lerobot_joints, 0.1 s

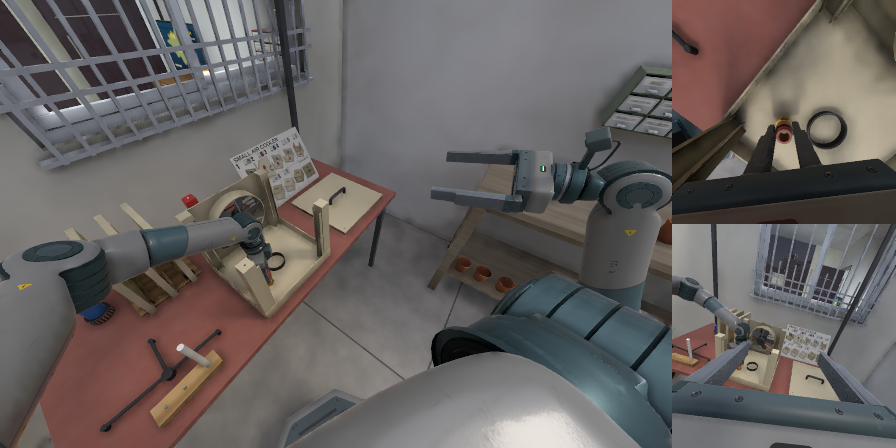R joints -17 41 73 140 -72 77 -18, 374 -436 506, 83 50 -23, 53 -84 9, 128. L joints 78 6 -112 73 -95 65 145, 623 -18 55, 0 0 -100, 97 -25 0, 31. Torso joints 766. Base. Camera 123 -39 774, 61 -33 -72, -47 -88 0
{"right_j1.pos": -17.5, "right_j2.pos": 41.5, "right_j3.pos": 72.7, "right_j4.pos": 139.6, "right_j5.pos": -72.4, "right_j6.pos": 77.4, "right_j7.pos": -18.0, "right_grip.pos": 100, "left_j1.pos": 77.9, "left_j2.pos": 6.3, "left_j3.pos": -111.7, "left_j4.pos": 72.6, "left_j5.pos": -95.3, "left_j6.pos": 64.6, "left_j7.pos": 145.1, "left_grip.pos": 24, "t1.pos": 765.7, "forward.pos": 0.0, "left.pos": 0.0, "turn_left.pos": 0.0}

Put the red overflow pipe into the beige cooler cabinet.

{"right_j1.pos": -17.5, "right_j2.pos": 41.5, "right_j3.pos": 72.7, "right_j4.pos": 139.6, "right_j5.pos": -72.4, "right_j6.pos": 77.4, "right_j7.pos": -18.0, "right_grip.pos": 100, "left_j1.pos": 77.2, "left_j2.pos": 6.3, "left_j3.pos": -112.1, "left_j4.pos": 72.4, "left_j5.pos": -96.1, "left_j6.pos": 63.7, "left_j7.pos": 145.0, "left_grip.pos": 16, "t1.pos": 765.7, "forward.pos": 0.0, "left.pos": 0.0, "turn_left.pos": 0.0}
